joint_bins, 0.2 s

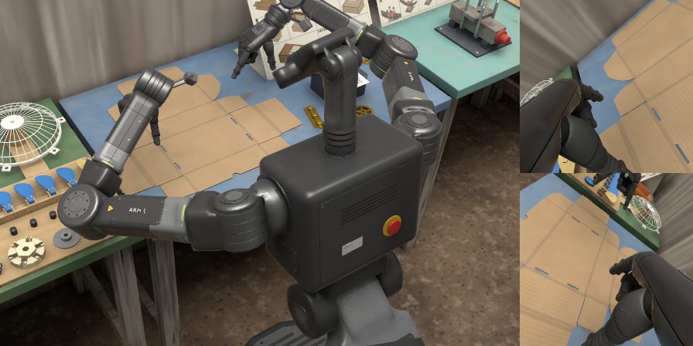R joints 95 36 -66 70 111 -82 -52, 593 -153 140, 0 7 -100, 8 99 7, 72, tips 15 -12 123, 15 106 124, 6 43 74, -10 40 66, -22 39 60. L joints 79 43 -51 112 51 -97 53, 548 190 122, 0 0 -100, -100 0 0, 72, tips 15 12 123, 15 -106 124, 6 -44 74, -10 -40 66, -22 -39 60. Torso joints 172. Base. Camera -655 684 1211, 59 -41 -69, -55 -84 3

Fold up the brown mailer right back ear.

125 117 127 108 126 128 115 180 128 131 129 128 126 128 128 128 128 128 128 128 128 128 128 126 130 130 122 132 140 113 181 128 125 129 128 130 128 128 128 128 128 128 128 128 128 128 128 128 128 128
